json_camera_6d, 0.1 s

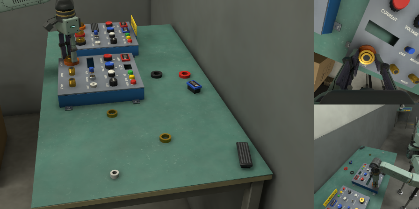R -317 -182 1404, -1 86 52, 64 40 -65, 40. Base. Camera 664, 1 -85 -52
{"arm": {"position": [-0.317, -0.182, 1.404], "rotation": [0.768, -0.327, 0.551, 0.640, 0.402, -0.655], "gripper": 0.040}, "base": [0.000, 0.000, 0.000]}

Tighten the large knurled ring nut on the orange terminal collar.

{"arm": {"position": [-0.317, -0.182, 1.404], "rotation": [0.775, -0.325, 0.543, 0.632, 0.406, -0.660], "gripper": 0.051}, "base": [0.000, 0.000, 0.000]}
